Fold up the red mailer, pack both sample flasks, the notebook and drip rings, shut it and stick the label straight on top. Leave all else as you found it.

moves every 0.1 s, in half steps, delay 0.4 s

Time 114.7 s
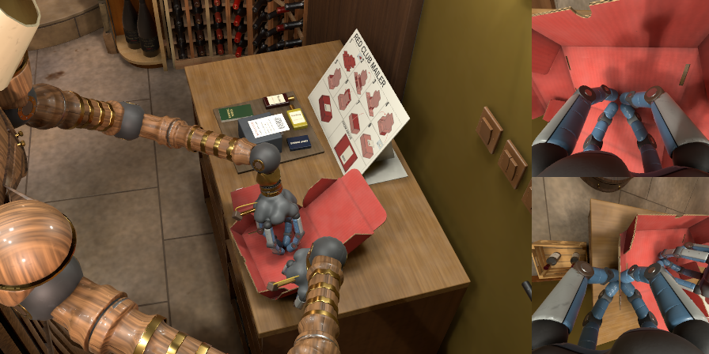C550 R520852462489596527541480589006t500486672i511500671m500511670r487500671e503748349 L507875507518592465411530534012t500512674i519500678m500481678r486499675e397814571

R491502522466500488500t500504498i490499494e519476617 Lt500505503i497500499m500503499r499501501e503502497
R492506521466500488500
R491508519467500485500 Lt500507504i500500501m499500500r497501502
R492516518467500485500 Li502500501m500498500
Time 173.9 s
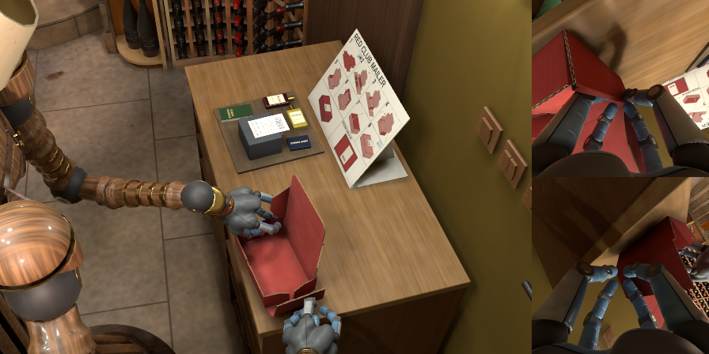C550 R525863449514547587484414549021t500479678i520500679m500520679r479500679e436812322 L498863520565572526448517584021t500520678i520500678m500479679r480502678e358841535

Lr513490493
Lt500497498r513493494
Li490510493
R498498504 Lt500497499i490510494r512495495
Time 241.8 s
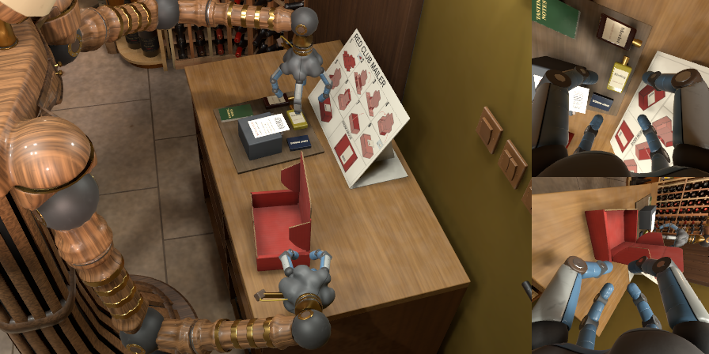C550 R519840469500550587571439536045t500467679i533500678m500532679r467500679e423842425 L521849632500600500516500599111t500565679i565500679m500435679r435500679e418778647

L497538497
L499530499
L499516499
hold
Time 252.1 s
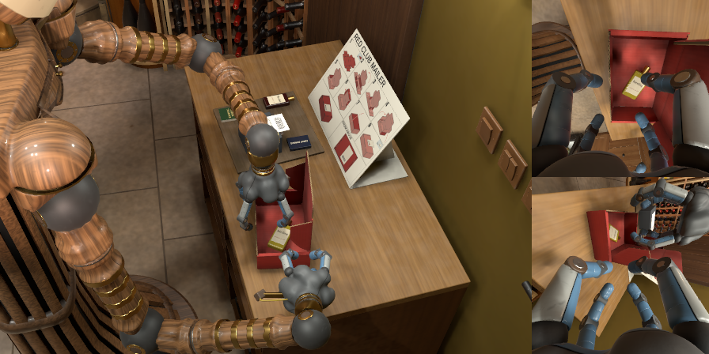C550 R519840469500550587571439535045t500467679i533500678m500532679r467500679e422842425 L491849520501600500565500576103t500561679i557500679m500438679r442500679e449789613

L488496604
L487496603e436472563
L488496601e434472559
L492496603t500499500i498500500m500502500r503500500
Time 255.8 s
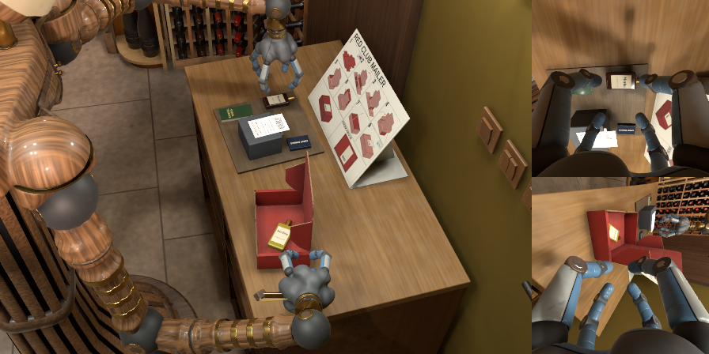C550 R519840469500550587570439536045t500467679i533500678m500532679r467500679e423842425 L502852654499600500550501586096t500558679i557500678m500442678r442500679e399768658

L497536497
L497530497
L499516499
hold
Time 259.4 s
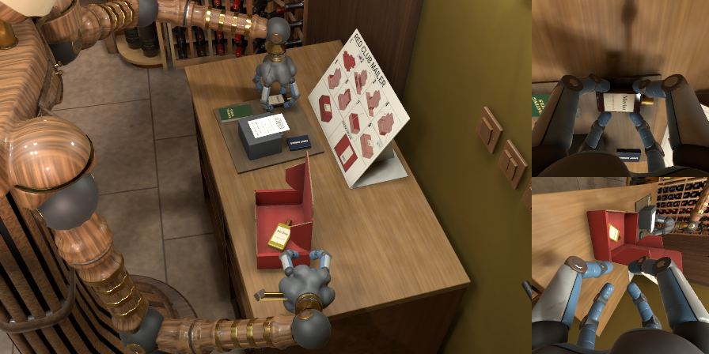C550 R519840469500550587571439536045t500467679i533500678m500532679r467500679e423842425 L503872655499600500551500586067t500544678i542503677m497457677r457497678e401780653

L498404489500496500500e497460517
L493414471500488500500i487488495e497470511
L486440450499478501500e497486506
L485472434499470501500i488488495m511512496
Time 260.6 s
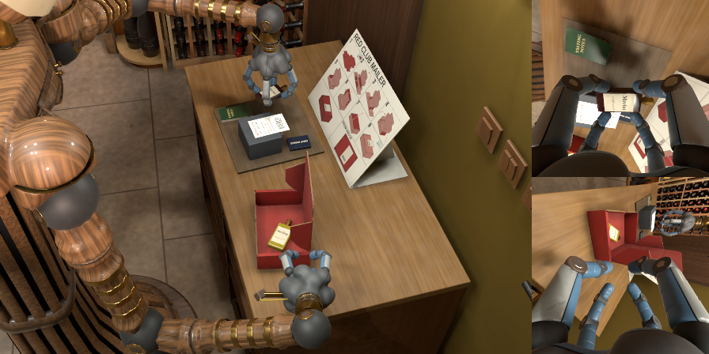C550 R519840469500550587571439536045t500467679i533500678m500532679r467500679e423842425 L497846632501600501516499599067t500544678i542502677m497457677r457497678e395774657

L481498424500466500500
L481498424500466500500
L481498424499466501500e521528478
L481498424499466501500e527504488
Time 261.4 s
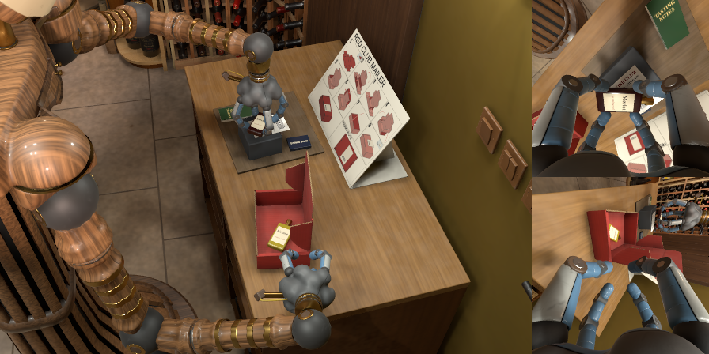C550 R519840469500550587571439536045t500467679i533500678m500532679r467500679e423842425 L490846599500600500462500593067t500544678i542502677m497457677r457497678e399788649

L488500399499474501500e562496475
L494500396500482500500e570496470
L499502397500488500500e570512454
L504502395e568522444
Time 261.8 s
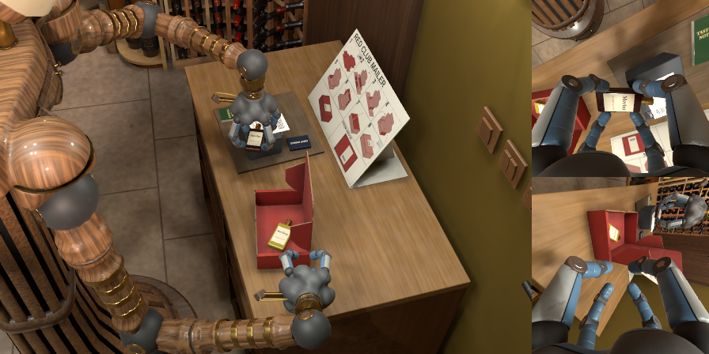C550 R519840469500550587570439536045t500467679i533500678m500532679r467500679e423841425 L486846582500600501438500579067t500544678i542502677m497457677r457497678e406786648

L505502397e577496450
L505502397e584478452
L508502397e577490442
L508502397e566508430
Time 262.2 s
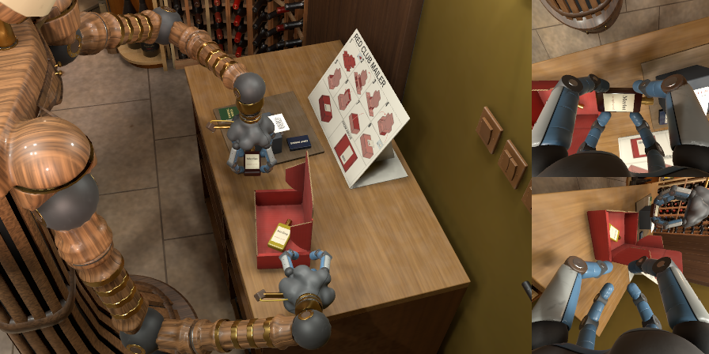C550 R519840469500550587571439536045t500467679i533500678m500532679r467500679e423842425 L485846559500600501427499568067t500544678i542502677m497457677r457497678e421787640

L519506409e556510431
L541512426e550504437
L560518447e542500445
L572522466e534496454
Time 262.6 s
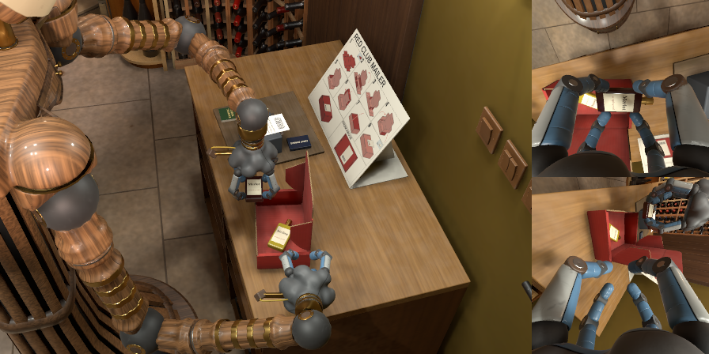C550 R519840469500550587571439536045t500467679i533500678m500532679r467500679e423842425 L486847536499600501426499568067t500544678i542502677m497457677r457497678e439786627

L563532480497500497500e521502467
L541548492e505514479
L521556499e495520488
L508556503e490520493
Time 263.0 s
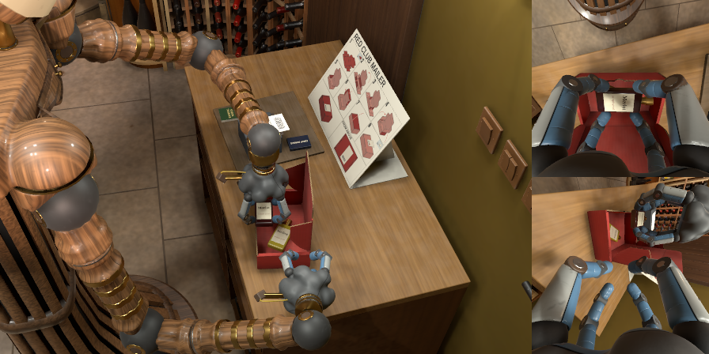C550 R519840469500550587571439536045t500467679i533500678m500532679r467500679e423841425 L495850519499600501426498568067t500544678i542502677m497457677r457497678e451787612

L501548504
L498536504
L498522504
hold
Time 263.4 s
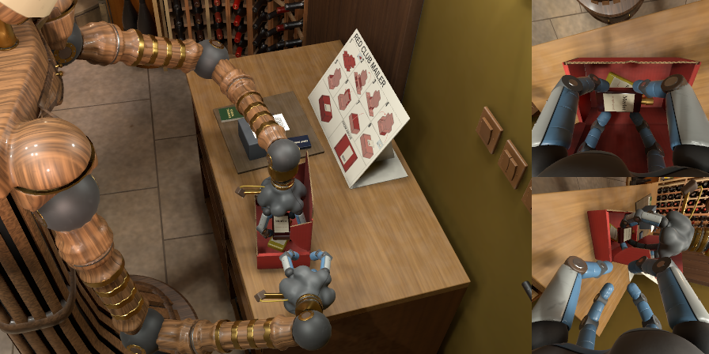C550 R519840469500550587571439536045t500467679i533500678m500532679r467500679e423842425 L505860515499600500426499568067t500544678i542502677m497457677r457497678e454789605

hold
hold
hold
R497498503
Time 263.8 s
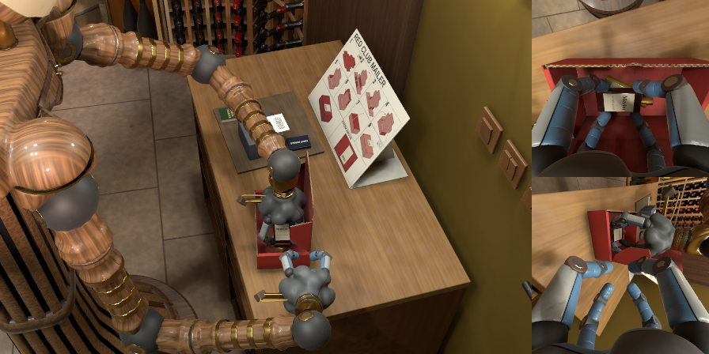C550 R519840469500550587571439535045t500467679i533500678m500532679r467500679e423841425 L506869516500600500426500568067t500544678i542502677m497457677r457497678e452792604

R496498504 L497500503
L497500506
R497496503
hold
L497498500
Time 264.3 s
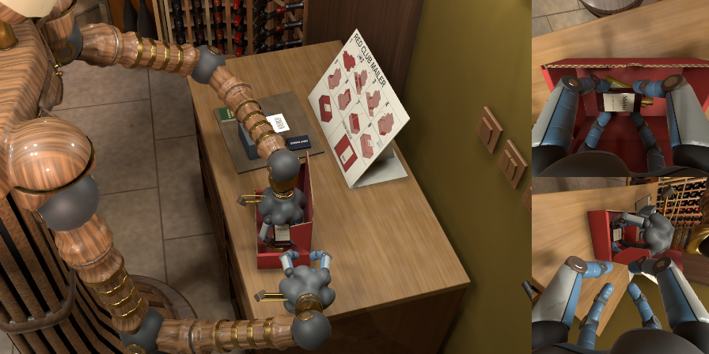C550 R519840469500550587571439536045t500467679i533500678m500532679r467500679e423841425 L506869516500600500426500568067t500544678i542502677m497457677r457497678e452792605

Lt499493497i491496497m504509497r511504496
L497500500t500498499i497497499m503503499r504503499
L499496501t500501500i501500500m500499500r499500500
L499468501t500501500r499501500
L496438501t500502500i502499500m501498500r498501500
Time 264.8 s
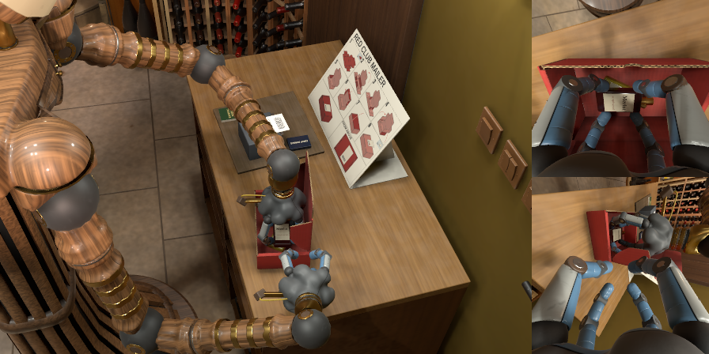C550 R519840469500550587571439536045t500467679i533500678m500532679r467500679e422842425 L506870516500600500426500568067t500544678i542502677m497457677r457497678e451792605

L491426503t500503500i503499500m501497500r498501500e515470510
L481430506t500505500i506498500m502495500r495502500e511470515
L449444515t500505501i507498501m502494501r495503501e492486529
L421460527i505498501e472500543
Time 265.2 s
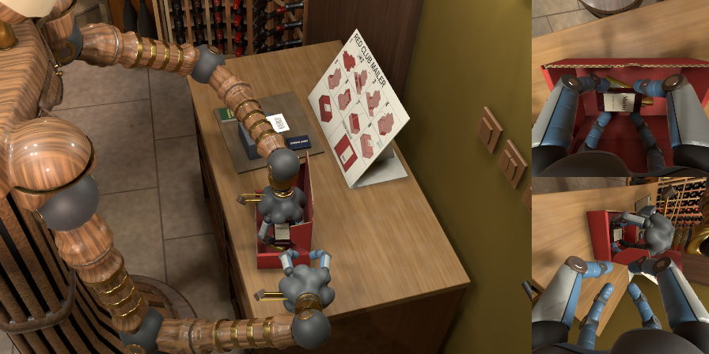C550 R519840469500550587571439536045t500467679i533500678m500532679r467500679e422842425 L506867516500600500426500568070t500545678i543504678m496456678r455496678e452792605

R497498503 L419472548500508503500i503498501m502497501
L434480570500518503500r499501500
L459488588501526501500r499501500
L480494598501532501500i501500500e449466577
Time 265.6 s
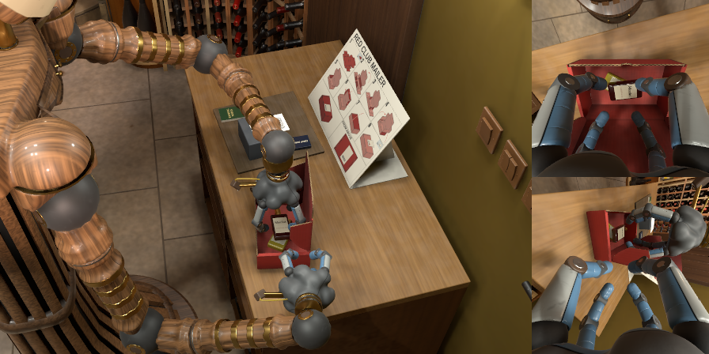C550 R519840469500550587571439535045t500467679i533500678m500532679r467500679e422842425 L501852518501600500426501568079t500550678i548502678m498451678r451498678e452786610

L489496603500536503500e446458577
L491496604500536503500e441460572
L488496604501534501500e438462566
L489494603501534501500t500503500i503500500m500497500r497500500e440460562
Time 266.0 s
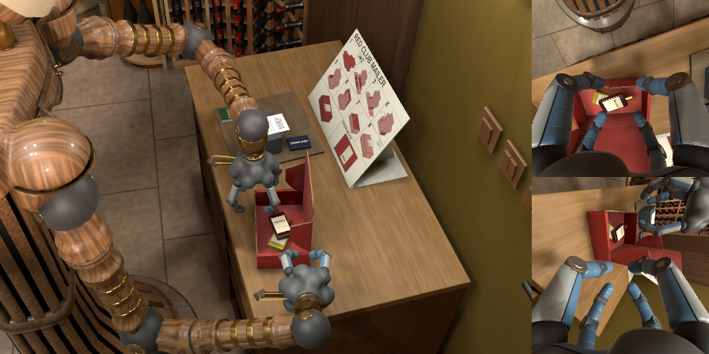C550 R518840469500550587570439535045t500467679i533500678m500532679r467500679e423842425 L487847532501600500435501576083t500552679i551500679m500449679r449500679e441785625

L487496603501536501500t500508500i508500500m500492500r492500500e437460556
L487496603500534500500t500512500i511500500m500488500r488500500e433458551
L484496600500532500500t500509500i509500500
L482498601503532500500
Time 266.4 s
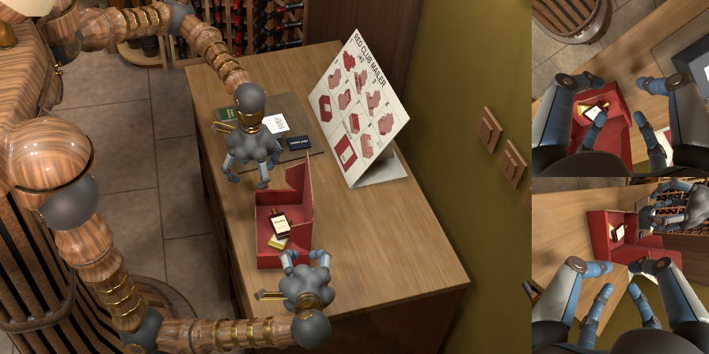C550 R519840469500550587571439535045t500467679i533500678m500532679r467500679e422841425 L485847555501600500458501591083t500552679i552500679m500448679r448500679e427776642

L479498601503532500500r498500500
L478498600500532500500
L478498600500532500500
L478500600500532500500e440462523
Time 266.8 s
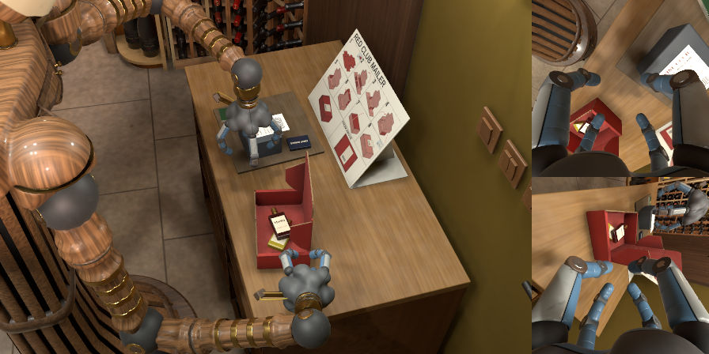C550 R519840470500550587570439536045t500467679i533500678m500532679r467500679e422841425 L482846578500600499484501599104t500562679i561500679m500438679r438500679e411767654

L477500598501530501500
L477498598503530500500
L478498600501532499500
L478498600500532500500
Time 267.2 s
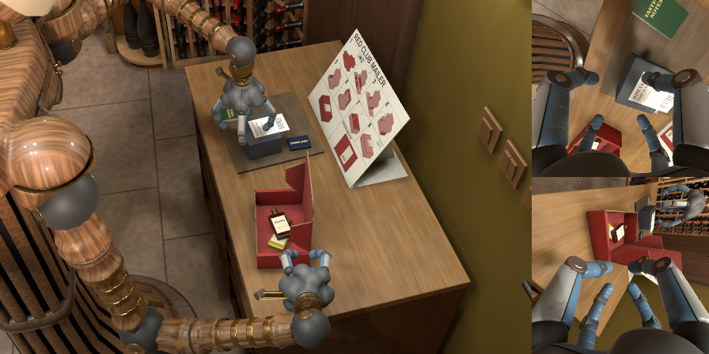C550 R519840470500550587571439536045t500467679i533500678m500532679r467500679e422841425 L478846600500600499509501600108t500564679i563500679m500436679r437500679e395760662

L477498598500532500500e453470508
L478498591501528499500e462472506
L487498553503516500500
L495498515503506500500
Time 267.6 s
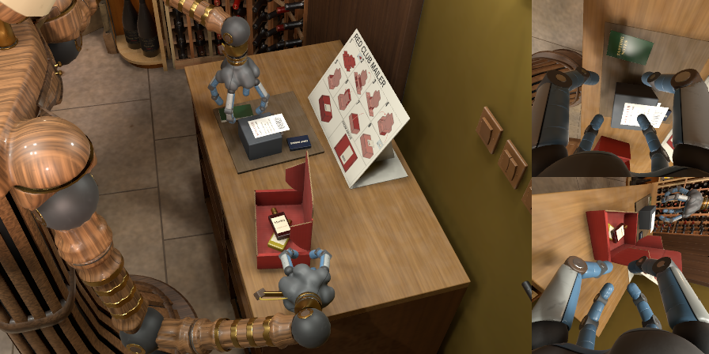C550 R519840470500550587571439536045t500467679i533500678m500532679r467500679e423842425 L473846623500600500534500594108t500564679i563500679m500436679r437500679e381752666

hold
hold
hold
hold
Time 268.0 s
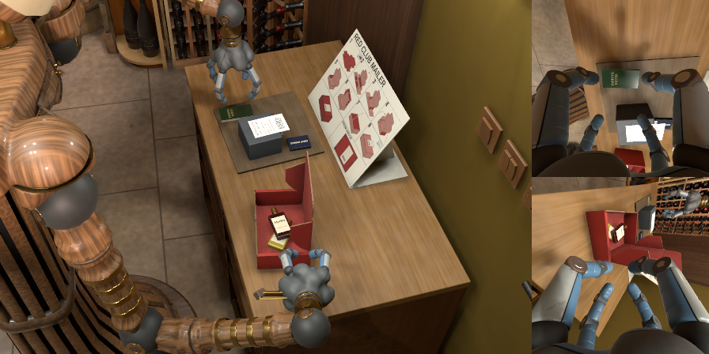C550 R518840470500550587570439536045t500467679i533500678m500532679r467500679e423842425 L469846642500600499551500586108t500564679i563500679m500436679r437500679e372747667

R497500497 L499496496
R499500496 L500496494
L500498494
hold
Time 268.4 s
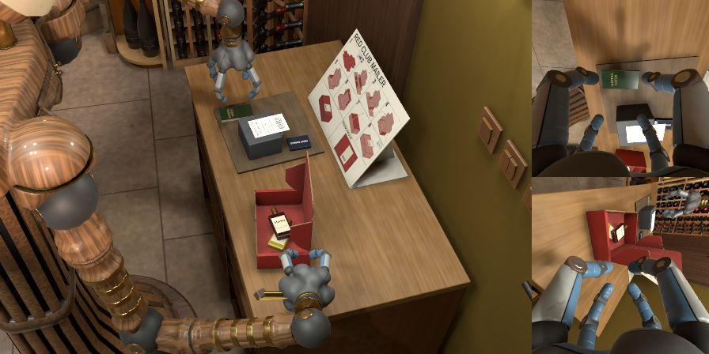C550 R519840470500550587571439536045t500467679i533500678m500532679r467500679e423842425 L469846642500600500552500585108t500564679i563500679m500436679r437500679e372747667

hold
R497498497
L499516499
L500552500500502500500
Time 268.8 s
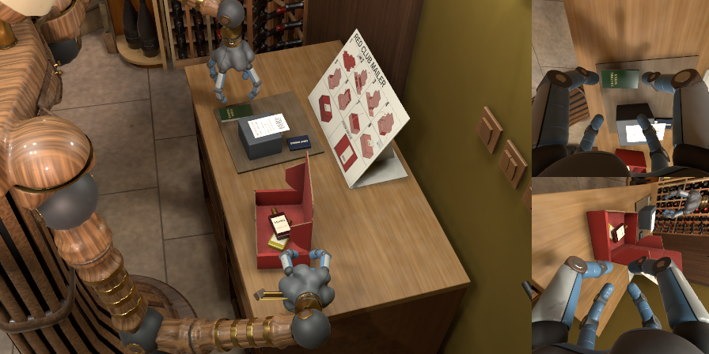C550 R519840469500550587571439536045t500467679i533500678m500532679r467500679e423842425 L469846641500600500552500585108t500564679i563500679m500436679r437500679e372747667

L501574499500504500500
L500576497
L497564497
L496552498
L497540497e509522495
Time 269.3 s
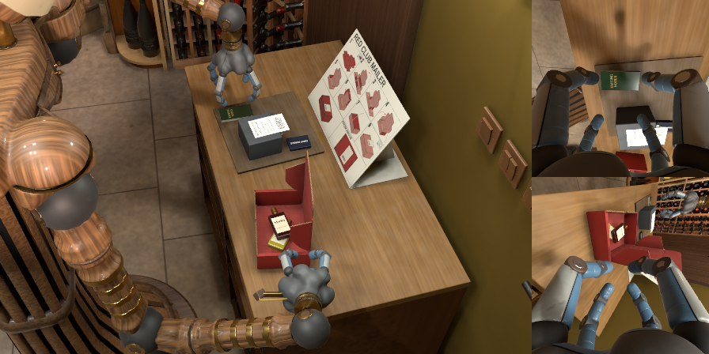C550 R518840469500550587570439536045t500467679i533500678m500532679r467500679e423842425 L469852641500600500552500585108t500564679i563500679m500436679r437500679e373750667

L499534499e510514496
L500524497
hold
hold
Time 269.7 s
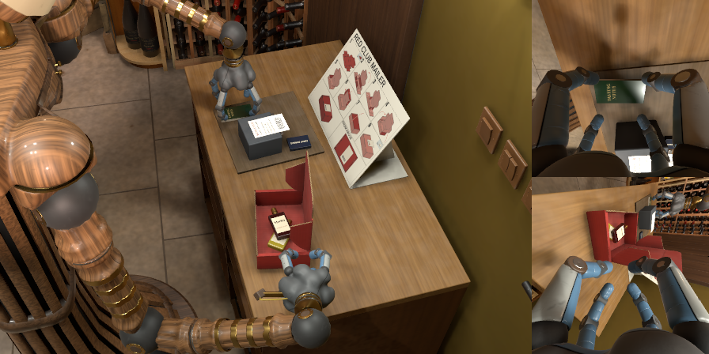C550 R518840469500550587571439536045t500467679i533500678m500532679r467500679e423842425 L469867641499600500553500585108t500564679i563500679m500436679r437500679e375760665

hold
hold
L499498499t500495500i495500500m500505500r505500500
hold
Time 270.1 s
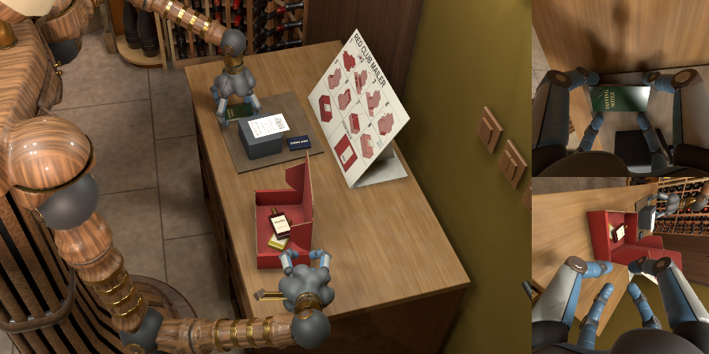C550 R519840469500550587571439536045t500467679i533500678m500532679r467500679e423842425 L469873641500600500553500585108t500564679i563500679m500436679r437500679e376762664

L499500499t500495500i495500500m500505500r505500500
Lt500495500i495500500m500505500r505500500
Lt500495500i495500500m500505500r505500500
Lt500495500i495500500m500505500r505500500
Lt500495500i495500500m500505500r505500500
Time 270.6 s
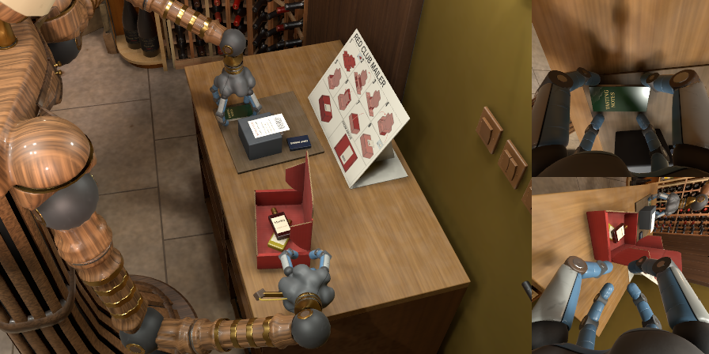C550 R518840469500550587571439536045t500467679i533500678m500532679r467500679e423842425 L469873641500600500553500585101t500560679i560500679m500439679r439500679e376762664

Lt500495500i495500500m500505500r505500500
Lt500495500i495500500m500505500r506500500
Lt500499500i499500500m500499500r506500500
Lt500498499i498500499m500502499r502500499
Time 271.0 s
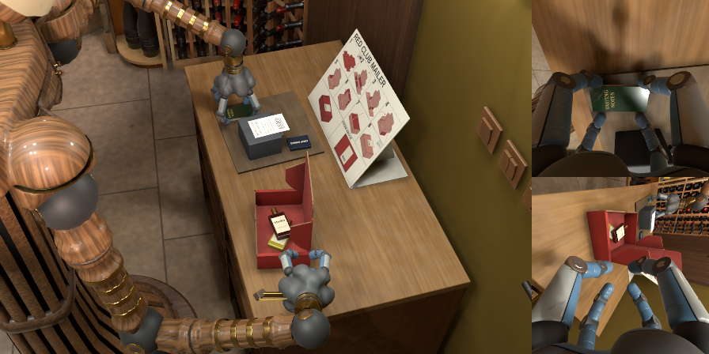C550 R518840469500550587571439536045t500467679i533500678m500532679r467500679e423842425 L469873641500600500553500585090t500554679i555500679m500445679r443500679e376762664

Lt500495498i494500498m500507498r507500498
Lt500492498i489499497m501512497r511500497
Lt500491498i488499497m501513497r513500497
Lr511502497
Li491498498
Lt500494498i494497499m503509498r507504498
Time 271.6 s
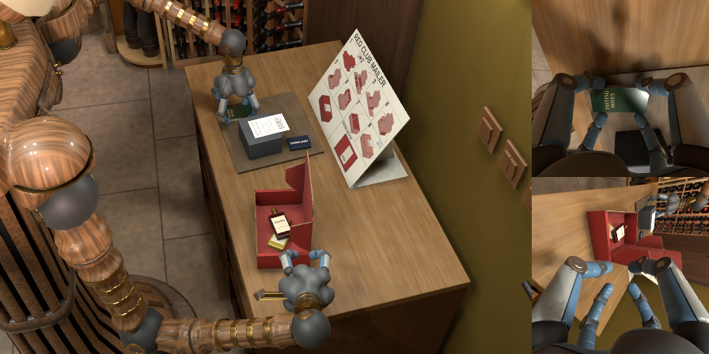C550 R518840469500550587571439536045t500467679i533500678m500532679r467500679e423842425 L469873642500600500553500585081t500549678i551501678m499448678r446499679e376762664

Lt500496499i497497500m503505499r504504500
hold
L500486497
L499462496i497496499m504506499r504505499
L497434497t500496499i494499499m501506499r506500499
L499408499t500497499i492499498m501507498r506498498
